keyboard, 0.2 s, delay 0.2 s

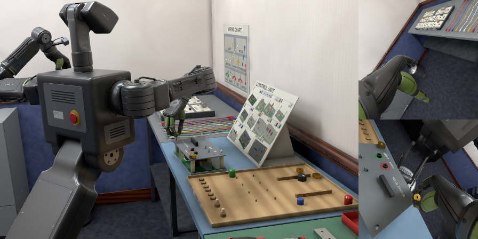R -34 477 1646, -1 100 -1, -70 -1 -71, 17, tips 14 31 124, 23 61 125, 6 64 125, -10 43 56, -22 42 51. L -535 258 1852, 0 100 -1, -31 -1 -95, 96, tips 15 12 123, 21 -106 124, 4 -106 125, -13 -107 122, -28 -104 102. Base. Camera 579, -1 25 97, 100 5 0

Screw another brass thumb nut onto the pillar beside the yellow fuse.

R> a1 f6 x15
